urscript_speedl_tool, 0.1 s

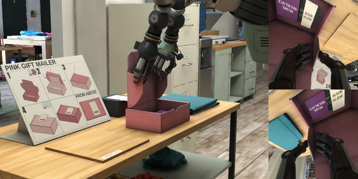R 114 243 1724, -19 94 28, -82 1 -57, 16, tips 0 -19 145, 23 15 147, 0 15 147, -23 14 146. L 13 238 1577, -33 94 9, -26 0 -97, 15, tips 0 19 145, 23 -14 146, 0 -14 146, -23 -14 146. Camera 433, 0 18 98, 100 0 0

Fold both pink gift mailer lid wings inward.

speedl(in_tool([0.000, 0.000, 0.000, 0.00, 0.00, 0.00]), a=5) # right
rq_move(222) # right
set_thumb([0.000, 0.000, 0.000]) # right
set_index([0.000, 0.000, 0.000]) # right
set_middle([0.000, 0.000, 0.000]) # right
set_ring([0.000, 0.000, 0.000]) # right
speedl(in_tool([0.000, 0.000, 0.000, 0.00, 0.00, 0.00]), a=5) # left
rq_move(224) # left
set_thumb([0.000, 0.000, 0.000]) # left
set_index([0.000, 0.000, 0.000]) # left
set_middle([0.000, 0.000, 0.000]) # left
set_ring([0.000, 0.000, 0.000]) # left
